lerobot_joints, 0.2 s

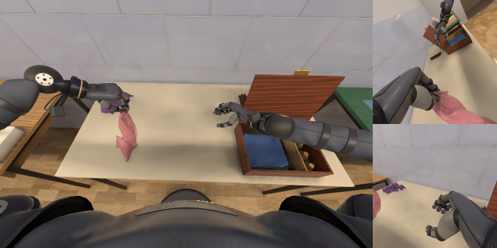R joints 61 73 -90 132 18 -26 101, 444 -136 247, 8 63 -77, 98 9 17, 45, tips 15 17 124, 21 77 125, 4 77 125, -13 78 122, -28 79 109. L joints 44 76 -45 116 109 -56 -44, 449 247 300, 10 -14 -98, -32 93 -17, 0, tips 13 -35 124, 19 -50 125, 2 -48 125, -12 -47 122, -28 -49 109. Torso joints 809. Base. Head 0 57. Camera 120 0 707, 54 0 -84, 0 -100 0
{"right_j1.pos": 61.4, "right_j2.pos": 73.0, "right_j3.pos": -89.8, "right_j4.pos": 131.8, "right_j5.pos": 18.3, "right_j6.pos": -25.8, "right_j7.pos": 100.8, "right_grip.pos": 47, "right_thumb_x.pos": 14.8, "right_thumb_y.pos": 17.1, "right_thumb_z.pos": 124.0, "right_index_x.pos": 20.8, "right_index_y.pos": 77.0, "right_index_z.pos": 125.4, "right_middle_x.pos": 3.6, "right_middle_y.pos": 76.9, "right_middle_z.pos": 125.2, "right_ring_x.pos": -12.8, "right_ring_y.pos": 77.5, "right_ring_z.pos": 121.9, "right_little_x.pos": -27.8, "right_little_y.pos": 79.5, "right_little_z.pos": 109.3, "left_j1.pos": 44.5, "left_j2.pos": 75.5, "left_j3.pos": -44.8, "left_j4.pos": 115.8, "left_j5.pos": 109.2, "left_j6.pos": -56.4, "left_j7.pos": -44.0, "left_grip.pos": 0, "left_thumb_x.pos": 13.2, "left_thumb_y.pos": -35.0, "left_thumb_z.pos": 124.0, "left_index_x.pos": 19.4, "left_index_y.pos": -49.5, "left_index_z.pos": 125.3, "left_middle_x.pos": 2.1, "left_middle_y.pos": -47.6, "left_middle_z.pos": 125.4, "left_ring_x.pos": -12.3, "left_ring_y.pos": -47.3, "left_ring_z.pos": 121.6, "left_little_x.pos": -28.0, "left_little_y.pos": -49.4, "left_little_z.pos": 109.0, "t1.pos": 809.1, "forward.pos": 0.0, "left.pos": 0.0, "turn_left.pos": 0.0, "pan.pos": 0.0, "tilt.pos": 57.2}

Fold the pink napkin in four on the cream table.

{"right_j1.pos": 54.2, "right_j2.pos": 71.0, "right_j3.pos": -85.0, "right_j4.pos": 131.3, "right_j5.pos": 9.3, "right_j6.pos": -27.3, "right_j7.pos": 111.2, "right_grip.pos": 47, "right_thumb_x.pos": 14.9, "right_thumb_y.pos": 16.9, "right_thumb_z.pos": 124.0, "right_index_x.pos": 21.0, "right_index_y.pos": 76.8, "right_index_z.pos": 125.4, "right_middle_x.pos": 3.6, "right_middle_y.pos": 77.0, "right_middle_z.pos": 125.2, "right_ring_x.pos": -12.7, "right_ring_y.pos": 76.9, "right_ring_z.pos": 121.9, "right_little_x.pos": -27.6, "right_little_y.pos": 78.9, "right_little_z.pos": 109.3, "left_j1.pos": 48.1, "left_j2.pos": 73.7, "left_j3.pos": -43.5, "left_j4.pos": 116.8, "left_j5.pos": 106.5, "left_j6.pos": -56.9, "left_j7.pos": -35.9, "left_grip.pos": 0, "left_thumb_x.pos": 17.8, "left_thumb_y.pos": -63.6, "left_thumb_z.pos": 111.9, "left_index_x.pos": 19.4, "left_index_y.pos": -34.2, "left_index_z.pos": 118.2, "left_middle_x.pos": 4.5, "left_middle_y.pos": -38.9, "left_middle_z.pos": 120.5, "left_ring_x.pos": -12.3, "left_ring_y.pos": -47.3, "left_ring_z.pos": 121.6, "left_little_x.pos": -27.9, "left_little_y.pos": -49.4, "left_little_z.pos": 109.0, "t1.pos": 809.1, "forward.pos": 0.0, "left.pos": 0.0, "turn_left.pos": 0.0, "pan.pos": 0.0, "tilt.pos": 57.3}
